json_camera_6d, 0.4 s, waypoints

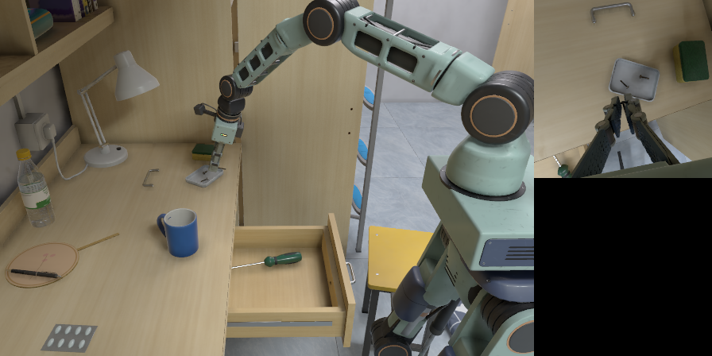R -158 -43 1380, -28 70 66, 2 -68 73, 9. Camera 868, 0 -87 -50
{"arm": {"position": [-0.158, -0.043, 1.380], "rotation": [-0.960, -0.216, -0.178, 0.019, -0.685, 0.728], "gripper": 0.009}}

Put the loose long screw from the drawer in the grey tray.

{"arm": {"position": [-0.216, -0.064, 1.422], "rotation": [-0.940, -0.264, -0.215, 0.043, -0.719, 0.693], "gripper": 0.000}}
